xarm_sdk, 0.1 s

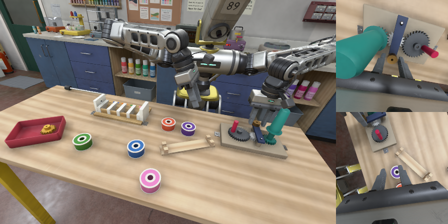R 406 -61 143, 11 43 -90, 97 -24 0, 34. L 382 186 66, 0 0 -100, -12 -99 0, 35. Base. Camera 890 -120 411, -83 -7 -56, -12 99 5
right.set_servo_cartesian([406.4, -60.7, 142.8, -179.9, -26.2, 75.9])
right.set_gripper_position(264)
left.set_servo_cartesian([382.5, 185.6, 66.3, 179.9, 0.0, -7.0])
left.set_gripper_position(271)
base.move(0.0, 0.0, 0.0)

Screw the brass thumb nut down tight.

right.set_servo_cartesian([406.7, -60.8, 142.6, -180.0, -26.1, 75.9])
left.set_servo_cartesian([382.7, 184.8, 66.4, 179.9, 0.0, 13.2])
base.move(-0.1, 0.0, 0.0)
